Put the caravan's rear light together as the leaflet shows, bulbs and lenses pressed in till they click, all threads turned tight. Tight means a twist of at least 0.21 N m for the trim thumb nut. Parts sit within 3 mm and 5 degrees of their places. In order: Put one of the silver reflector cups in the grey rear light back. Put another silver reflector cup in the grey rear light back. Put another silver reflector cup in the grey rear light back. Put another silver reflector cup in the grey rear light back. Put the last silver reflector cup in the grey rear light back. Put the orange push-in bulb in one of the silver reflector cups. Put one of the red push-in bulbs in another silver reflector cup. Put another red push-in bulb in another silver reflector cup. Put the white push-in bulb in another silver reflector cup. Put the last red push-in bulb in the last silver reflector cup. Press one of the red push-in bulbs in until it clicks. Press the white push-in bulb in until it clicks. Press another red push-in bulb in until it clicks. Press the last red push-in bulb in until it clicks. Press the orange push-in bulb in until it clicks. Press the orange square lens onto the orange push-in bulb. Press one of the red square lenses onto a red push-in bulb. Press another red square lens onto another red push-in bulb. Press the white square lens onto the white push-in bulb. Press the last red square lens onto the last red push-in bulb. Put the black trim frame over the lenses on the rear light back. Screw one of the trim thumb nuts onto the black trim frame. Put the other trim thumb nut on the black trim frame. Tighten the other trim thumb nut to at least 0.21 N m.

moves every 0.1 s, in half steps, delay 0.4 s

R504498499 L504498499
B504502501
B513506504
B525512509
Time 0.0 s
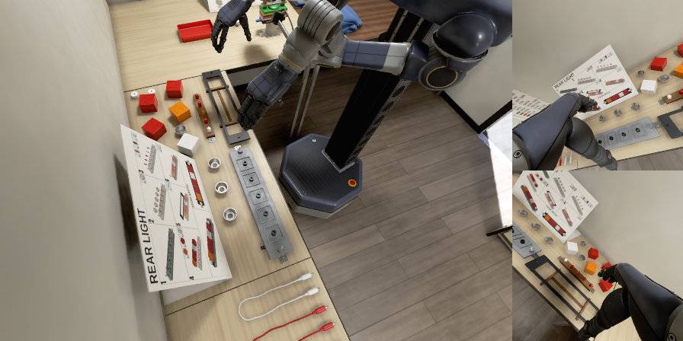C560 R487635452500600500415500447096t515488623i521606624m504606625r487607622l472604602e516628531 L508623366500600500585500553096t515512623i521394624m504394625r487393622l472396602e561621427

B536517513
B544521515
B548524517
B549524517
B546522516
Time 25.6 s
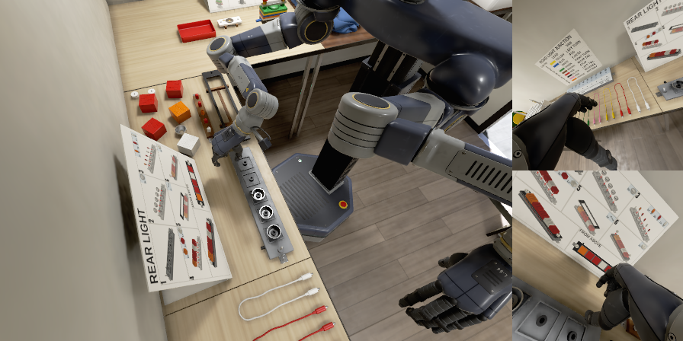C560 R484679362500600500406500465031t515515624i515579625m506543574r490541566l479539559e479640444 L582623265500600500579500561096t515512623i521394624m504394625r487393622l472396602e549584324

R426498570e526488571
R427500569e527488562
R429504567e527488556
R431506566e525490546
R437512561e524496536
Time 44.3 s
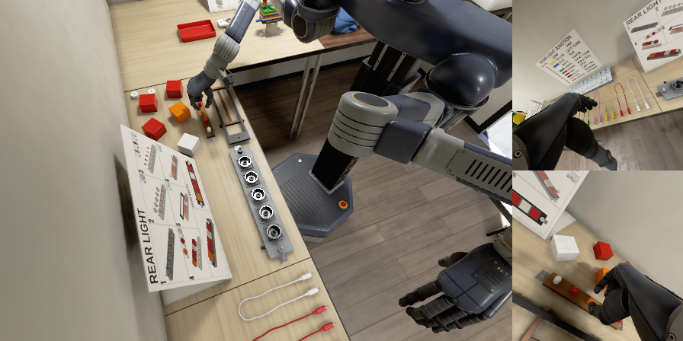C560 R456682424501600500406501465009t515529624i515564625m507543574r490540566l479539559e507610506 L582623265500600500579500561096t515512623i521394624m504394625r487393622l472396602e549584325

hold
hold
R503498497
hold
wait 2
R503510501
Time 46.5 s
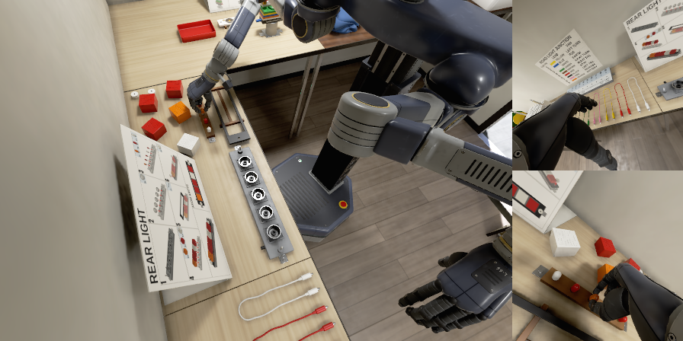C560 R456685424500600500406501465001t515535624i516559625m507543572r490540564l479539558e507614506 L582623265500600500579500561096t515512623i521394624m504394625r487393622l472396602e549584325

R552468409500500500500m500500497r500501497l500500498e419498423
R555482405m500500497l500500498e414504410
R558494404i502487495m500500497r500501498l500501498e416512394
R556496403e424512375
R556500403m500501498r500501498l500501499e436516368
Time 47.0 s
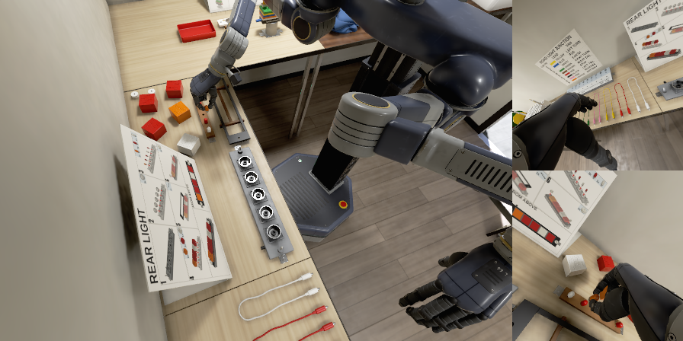C560 R463669412500600500406500465001t515535624i516559625m507544568r490540560l479540555e498605499 L582623265500600500579500561096t515512623i521394624m504394625r487393622l472396602e549584325

R556498403e451512362
R557498405e468510361
R557498405t502513496r499501499l500501499e482510364
R558500402e495512365
R557500405e510514371
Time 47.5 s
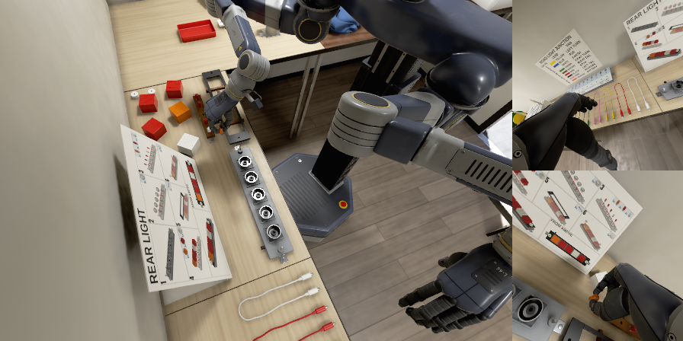C560 R479667382500600500406500465001t515535624i516558625m507544564r490541557l478541552e477607468 L582623265500600500579500561096t515512623i521394624m504394625r487393622l472396602e549584325

R557498405e521512377
R557500405e531504382
R557500405e538502390
R555498405e544504401
R555500405e554506403
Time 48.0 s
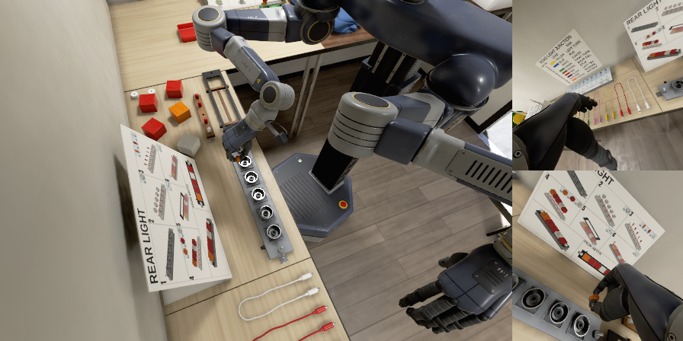C560 R493667358500600501406500465001t515535624i516558625m507545563r490542556l478542551e473610431 L582623265500600500579500561096t515512623i521394624m504394625r487393622l472396602e549584325

R555504407e560506410
R551512413e561508422
R547520419e562512432
R542534429e560520444
R534546441e556522454
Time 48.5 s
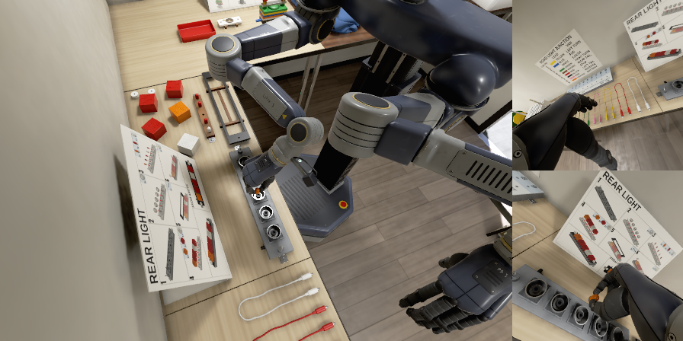C560 R509667329500600501406500465001t515535624i516558625m507545563r490542556l478542551e484611401 L582623265500600500579500561096t515512623i521394624m504394625r487393622l472396602e549584325

R521550465
R510546486498500501500
R501528497
R501510502
hold
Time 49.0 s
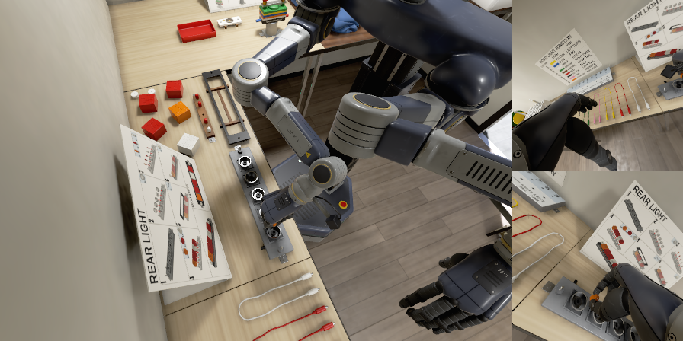C560 R520676308500600501406501465001t515535624i516558625m507545563r490542556l478542551e501615383 L583623265500600500579500561096t515512623i521394624m504394625r487393622l472396602e549584325

hold
hold
hold
hold
R498498505
hold
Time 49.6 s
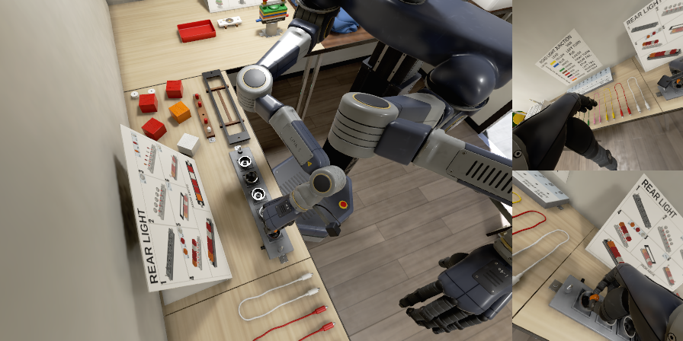C560 R521681307500600500406500465001t515535624i516558625m507545563r490542556l478542551e504619382 L582623265500600500579500561096t515512623i521394624m504394625r487393622l472396602e549584325

R498498505
hold
hold
R503508501
R503516501
R501516502
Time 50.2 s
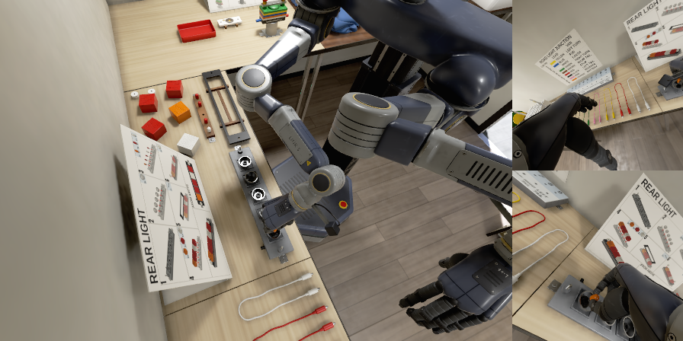C560 R521681307500600500406500465001t515535624i516558625m507545563r490542556l478542551e503619382 L582623265500600500579500561096t515512623i521394624m504394625r487393622l472396602e549584325

R499514503
hold
R501502502
hold
hold
